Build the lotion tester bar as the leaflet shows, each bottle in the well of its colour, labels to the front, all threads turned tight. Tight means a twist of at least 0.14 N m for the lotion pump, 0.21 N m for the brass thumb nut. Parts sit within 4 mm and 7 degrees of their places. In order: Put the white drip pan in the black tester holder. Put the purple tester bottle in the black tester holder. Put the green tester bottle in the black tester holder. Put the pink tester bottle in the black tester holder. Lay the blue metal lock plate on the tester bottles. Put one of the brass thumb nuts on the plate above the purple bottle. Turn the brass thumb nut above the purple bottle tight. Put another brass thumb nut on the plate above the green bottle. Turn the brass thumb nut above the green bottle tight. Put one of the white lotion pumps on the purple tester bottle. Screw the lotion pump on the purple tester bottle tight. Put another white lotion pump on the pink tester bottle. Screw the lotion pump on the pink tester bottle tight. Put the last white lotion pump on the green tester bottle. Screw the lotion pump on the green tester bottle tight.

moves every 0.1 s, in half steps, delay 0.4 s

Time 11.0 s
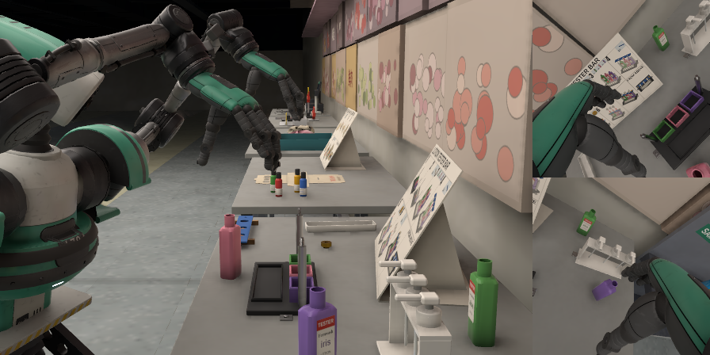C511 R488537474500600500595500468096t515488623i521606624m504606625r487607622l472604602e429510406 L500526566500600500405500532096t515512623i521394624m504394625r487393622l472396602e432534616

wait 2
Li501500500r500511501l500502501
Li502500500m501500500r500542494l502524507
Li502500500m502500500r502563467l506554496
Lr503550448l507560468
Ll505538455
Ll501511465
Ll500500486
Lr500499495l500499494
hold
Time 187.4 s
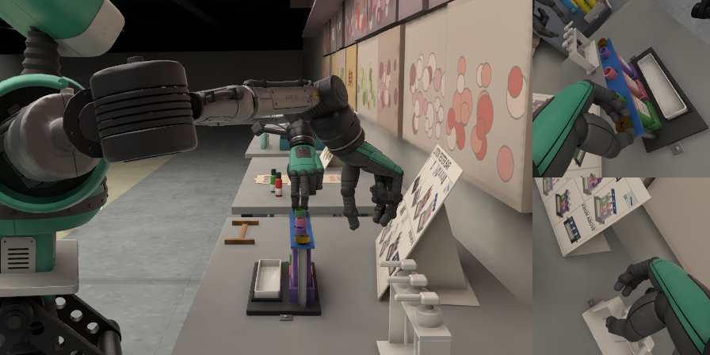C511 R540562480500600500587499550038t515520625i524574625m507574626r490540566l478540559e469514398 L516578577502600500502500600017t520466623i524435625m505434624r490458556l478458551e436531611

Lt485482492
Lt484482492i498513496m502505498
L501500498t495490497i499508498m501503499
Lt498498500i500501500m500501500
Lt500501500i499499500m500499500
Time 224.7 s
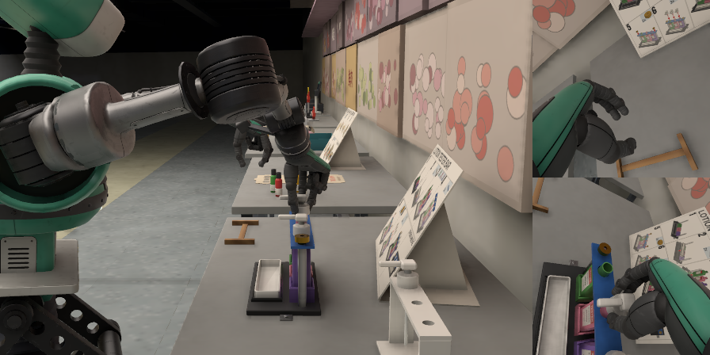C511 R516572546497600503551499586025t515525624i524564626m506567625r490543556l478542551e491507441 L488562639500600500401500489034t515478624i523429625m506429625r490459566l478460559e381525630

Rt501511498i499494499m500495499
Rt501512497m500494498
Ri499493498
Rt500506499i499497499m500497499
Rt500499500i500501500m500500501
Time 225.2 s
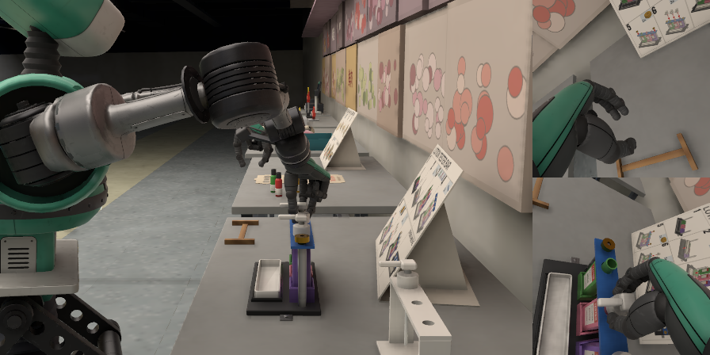C511 R516576546497600503551499586026t516526624i523565625m507567625r490543556l478542551e491509442 L488562639500600500401500489034t515478624i523429625m506429625r490459566l478460559e381525630

Rt500499500m500501500
Rt500498500i500502500m500502500
Rt500498500i500502500m500502500
Rt500497500i500503500m500503500
Rt500495500i500507500m500505500r500500503l501498502
Rt500497500r500499504l501497503
Rr500498507l501498505
hold
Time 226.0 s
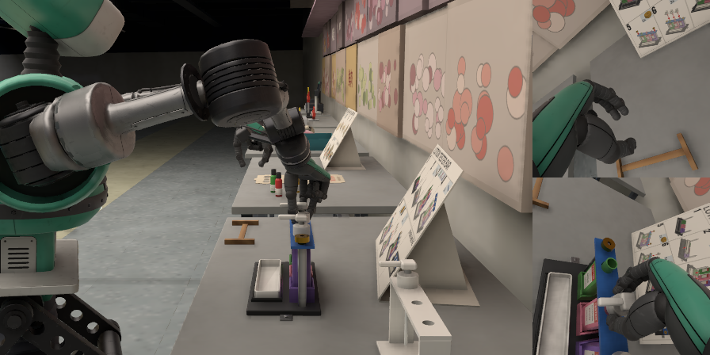C511 R516576546497600503551499586031t515523624i524568626m507570626r490543556l478542551e491508442 L488562639500600500401500489034t515478624i523429625m506429625r490459566l478460559e381525630

R498496499498500499500t500496500i500504500m500504500r500500503l500500503
R497492496496498495500i500504500r500500502
R497486496494498494500r500500502l500500502
R498478499497500496500
R491476511500498500500t500499500r500500502l500500502
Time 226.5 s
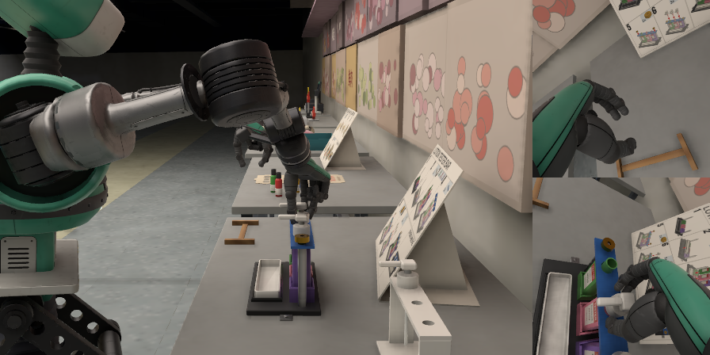C511 R516576546497600503551499586040t515519624i524574626m507575626r490541563l479539556e491508442 L488562639500600500401500489034t515478624i523429625m506429625r490459566l478460559e381525630

R481478531500492500500
R477486546500486500500
R484492558500484500500
R502498558500486500500e504510550
R524500552500486500500e504516550
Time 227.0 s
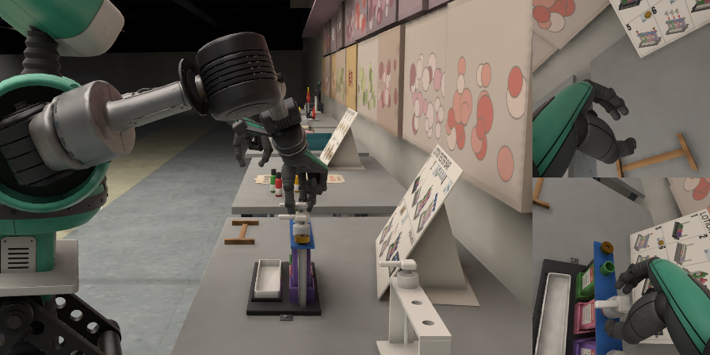C511 R515571546500600501550500587048t515516624i524578626m507578626r490541566l478539559e491506442 L488562639500600500401500489034t515478624i523429625m506429625r490459566l478460559e381525630

R542500535501486498500t501502500e506524535
R554500514503484499500t500503500e507530520
R553500491502484501500e507530499
R547502469500486500500
R532502454501486498500t498502500
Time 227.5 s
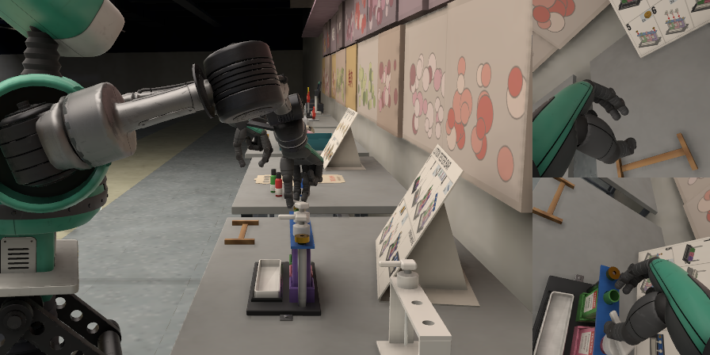C511 R515570560500600500538500593050t515513624i524578626m507578626r490541566l478539559e492508454 L488562639500600500401500489034t515478624i523429625m506429625r490459566l478460559e381525630

R513500443501484498500t499500500
R488500443500484500500t498499500
R467500448500486500500
R450500463500486500500t499497500
R439500482500484500500t500497500e495490472
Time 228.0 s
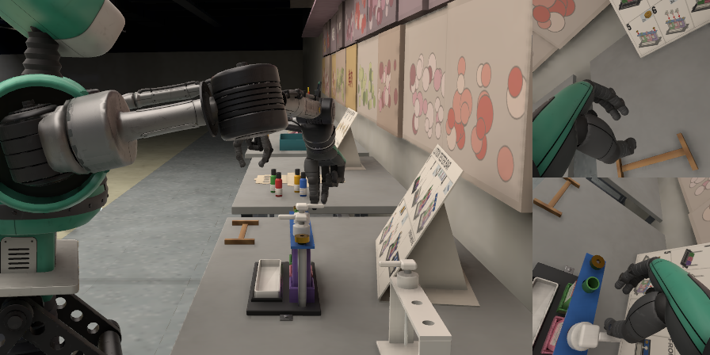C511 R526570554500600501525499597046t516518625i524578626m507578626r490541566l478539559e493515453 L488562639500600500401500489034t515478624i523429625m506429625r490459566l478460559e381526630

R437500506499484502500t501497500
R443500528499486502500t501497500
R455502544499486502500t502498500
R473500556500484500500
R498498558500484500500t503501500
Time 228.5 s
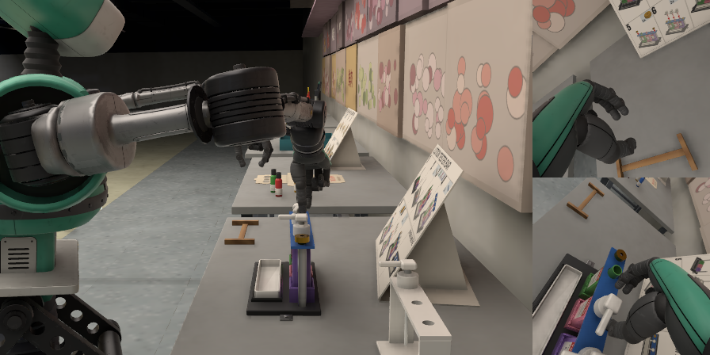C511 R516571545501600501512499599047t513516624i524578626m507578626r490541566l478539559e493516440 L488562639500600500401500489034t515478624i523429625m506429625r490459566l478460559e381525630

R520500555500486500500
R539500540500486500500t502503500
R552500522500486500500t500504500
R554500498502486501500
R550500475503484499500t498503500e502514501
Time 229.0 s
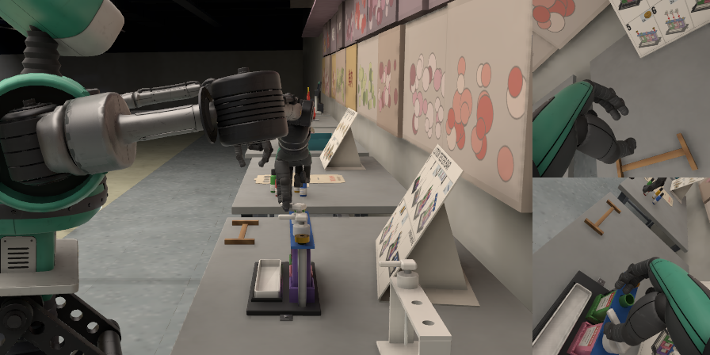C511 R509571557500600500499500600051t516512624i524578626m507578626r490541566l478539559e494517450 L488562639500600500401500489034t515478624i523429625m506429625r490459566l478460559e381525630

R538502457501484498500
R521502445500486500500t497500500
R497502439500486500500
R475500443500484500500t498498500
R456500455500484500500t499497500
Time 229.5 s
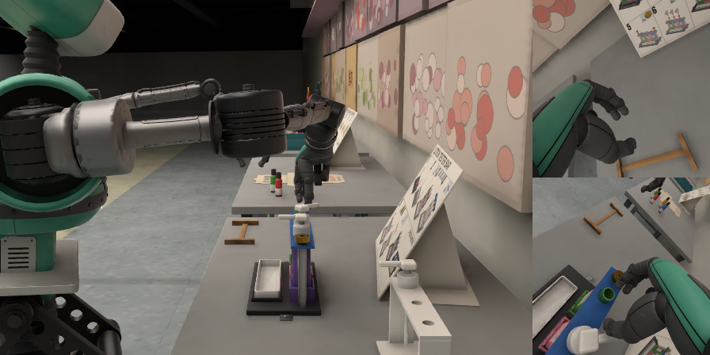C511 R520571559500600501487499599047t517517624i524578626m507578626r490541566l478539559e494522458 L488562639500600500401500489034t515478624i523429625m506429625r490459566l478460559e381525630

R442500472500486500500e498494462
R437500495500486500500t501497500
R439500519499484502500t502497500
R463500518499488502500t503498500
R498500499t503500500
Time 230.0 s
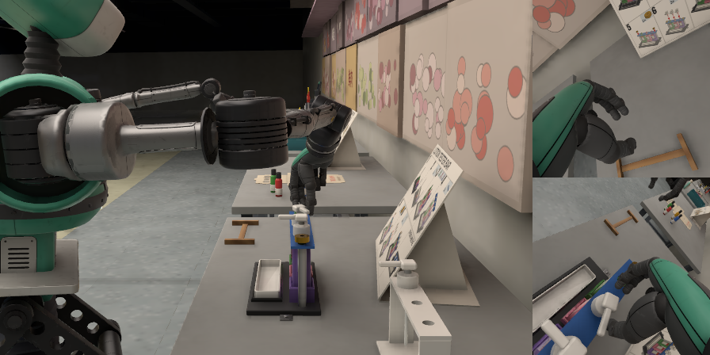C511 R517571545500600501473499596046t513517624i524578626m507578626r490541566l478539559e494524447 L488562639500600500401500489034t515478624i523429625m506429625r490459566l478460559e381525630

R534500484t503501500
R553502483500500500500t501502500
R546504491t500502500
hold
R506500501
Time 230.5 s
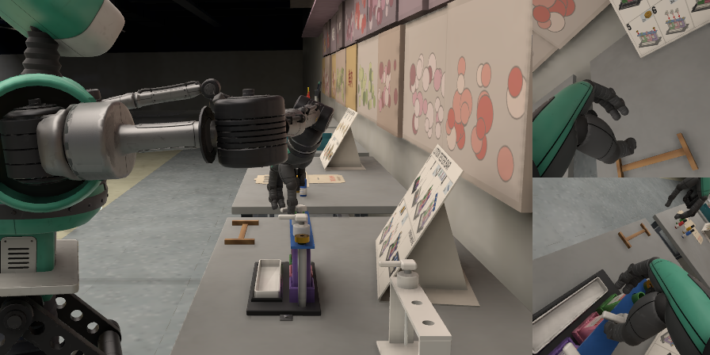C511 R509572546500600501464499593050t515513624i524578626m507578626r490541566l478539559e494524446 L488562640500600500401500489034t515478624i523429625m506429625r490459566l478460559e381525630

hold
hold
R501512498t499503500i500496499m500496499
R501526498t499508500i500491499m500491499e500504500
R500526500t500512500i500488500m500487500
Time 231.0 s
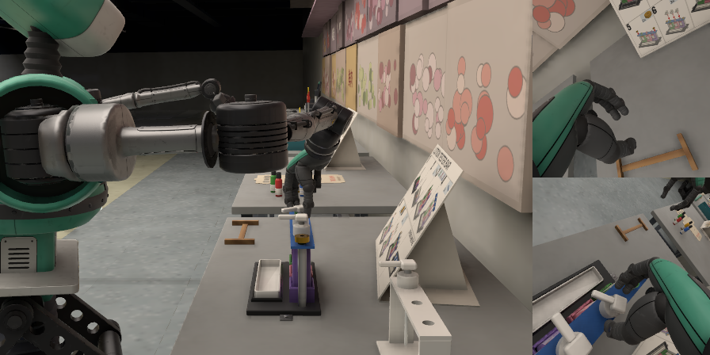C511 R516572545500600501464499593048t516515624i524578626m507578626r490541566l478539559e494525447 L488562639500600500401500489034t515478624i523429625m506429625r490459566l478460559e381525630

R500514500t500511500i500494500m500495500
Rt500503500i500496500m499495500
R499504497500502500500t500503499m499497499
R500502500500516500500t502514496i499492498m499491497r500500497l501501498
R500502500500534500500t503525492i498488496m500488495
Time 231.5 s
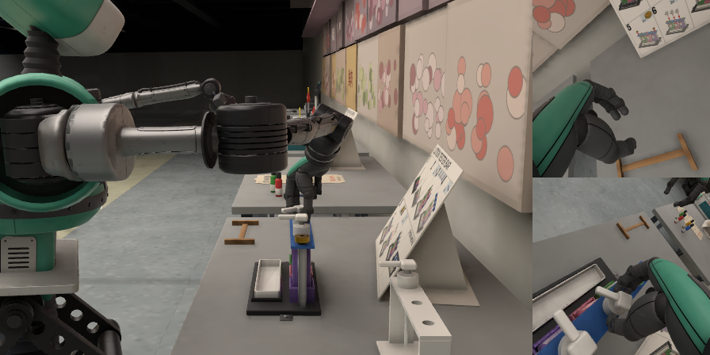C511 R516576545500600501464499593029t515524624i524568625m507568626r490541566l478539559e494526447 L488562639500600500401500489034t515478624i523429625m506429625r490459566l478460559e381525630

R500502500500560500500t503525492i498488496m500488495r500500497l501501497
R498500499500580500500i498487497m500487496r500500497e493450464
R498500499500588500500t503523493i498488497m500488496l500500498
R498500499500588500500t505522493i498489497r500500497l500500498
R500502500500590500500t507520494i498491497m499488496l500500498e492456510 Le498500499
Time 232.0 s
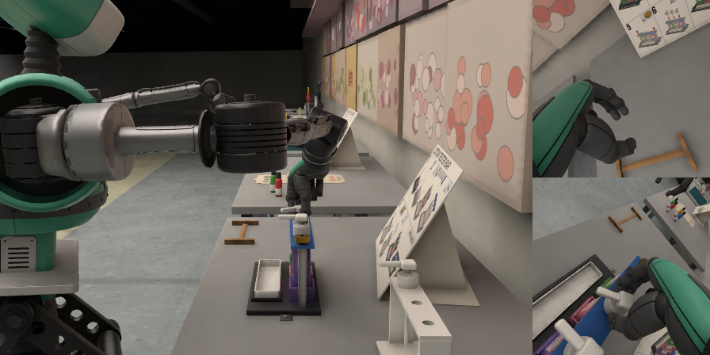C511 R516577545500600500479500598025t515526624i524566625m506566625r490541564l479540558e494525445 L488562639500600500401500489034t515478624i523429625m506429625r490459566l478460559e381525630

R502502501500592500500t509518496i498492498m499490497r500500497l500501498
R502500501500576500500t511515496i498494498m499491497l500501498
R503500499500544500500t512514497i499495499m499491497r499501497l500501498
R503500499t513513497i499496499l500501498
Rm499493498
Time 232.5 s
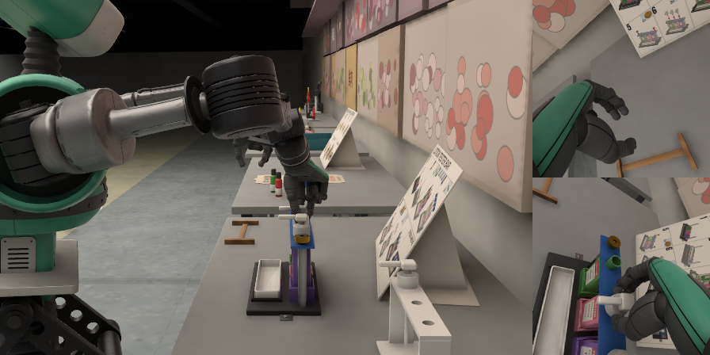C511 R516577545500600500545500589024t509526623i524565625m507567625r490541560l479540554e492513441 L488562639500600500401500489034t515478624i523429625m506429625r490459566l478460559e381526630

Rt511513497i498494498m500494498r500501499
Rt511513497i498493498
hold
Rt505507499i499496499m500497499
Rt499500500i500500501m499500500
